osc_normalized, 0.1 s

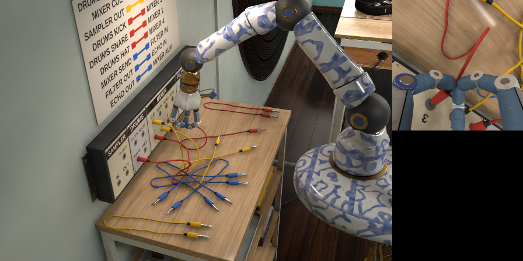R 617 -28 92, 16 0 -99, -22 97 -3, 1, tips 0 -11 133, 7 4 133, -4 4 133. Base. Camera 90 1079 896, 33 -76 -56, -93 -37 -5

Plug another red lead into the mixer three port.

[0.030, -0.001, 0.000, -0.003, -0.014, 0.004, 1.00, 0.000, 0.005, -0.007, -0.010, -0.005, -0.007, 0.000, 0.000, 0.000, 0.000, 0.000, 0.000]
